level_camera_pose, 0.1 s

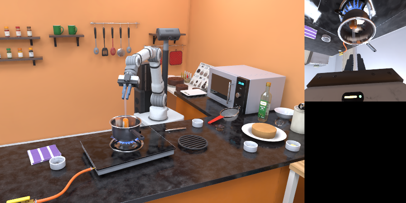R -136 424 1286, -14 72 -68, 98 0 -19, 11. Base. Camera 740, 1 33 94, 100 -2 0
R466606572486572432598500481011 B500500500

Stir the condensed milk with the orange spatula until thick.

R460606565486572432598500480000
